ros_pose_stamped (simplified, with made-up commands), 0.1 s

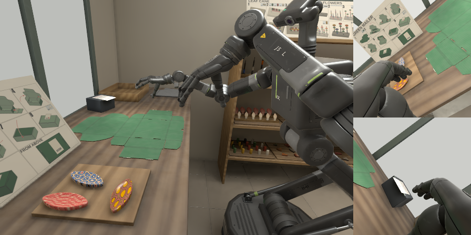R 780 -287 892, 63 -4 -78, 72 40 57, 96, tips 15 -12 123, 21 106 124, 4 106 125, -13 107 122, -28 104 102. L 469 302 1012, 0 0 -100, -100 0 0, 96, tips 15 12 123, 21 -106 124, 4 -106 125, -13 -107 122, -28 -104 102. Base. Camera 506 849 1167, 6 -93 -35, -100 -8 4
right_pose: {position: {x: 0.7803, y: -0.2870, z: 0.8915}, orientation: {x: 0.522, y: 0.784, z: 0.167, w: 0.291}}
right_gripper: {position: 0.0960}
right_thumb: {thumb_x: 0.0150, thumb_y: -0.0121, thumb_z: 0.1230}
right_index: {index_x: 0.0211, index_y: 0.1057, index_z: 0.1242}
right_middle: {middle_x: 0.0040, middle_y: 0.1064, middle_z: 0.1253}
right_ring: {ring_x: -0.0125, ring_y: 0.1068, ring_z: 0.1216}
right_little: {little_x: -0.0282, little_y: 0.1044, little_z: 0.1022}
left_pose: {position: {x: 0.4688, y: 0.3020, z: 1.0120}, orientation: {x: 0.708, y: -0.707, z: 0.000, w: 0.002}}
left_gripper: {position: 0.0960}
left_thumb: {thumb_x: 0.0151, thumb_y: 0.0120, thumb_z: 0.1231}
left_index: {index_x: 0.0211, index_y: -0.1057, index_z: 0.1242}
left_middle: {middle_x: 0.0040, middle_y: -0.1062, middle_z: 0.1253}
left_ring: {ring_x: -0.0125, ring_y: -0.1069, ring_z: 0.1215}
left_little: {little_x: -0.0281, little_y: -0.1044, little_z: 0.1022}
base: {forward: 0.0000, left: 0.0000, turn_left: 0.000}

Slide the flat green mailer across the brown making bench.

right_pose: {position: {x: 0.7638, y: -0.2895, z: 0.8735}, orientation: {x: 0.525, y: 0.815, z: 0.142, w: 0.201}}
right_thumb: {thumb_x: 0.0149, thumb_y: -0.0120, thumb_z: 0.1231}
right_index: {index_x: 0.0211, index_y: 0.1056, index_z: 0.1242}
right_middle: {middle_x: 0.0039, middle_y: 0.1063, middle_z: 0.1253}
right_ring: {ring_x: -0.0126, ring_y: 0.1067, ring_z: 0.1216}
right_little: {little_x: -0.0282, little_y: 0.1043, little_z: 0.1022}
left_pose: {position: {x: 0.4689, y: 0.3023, z: 1.0117}, orientation: {x: 0.708, y: -0.707, z: 0.000, w: 0.001}}
base: {forward: 0.0001, left: -0.0002, turn_left: 0.000}
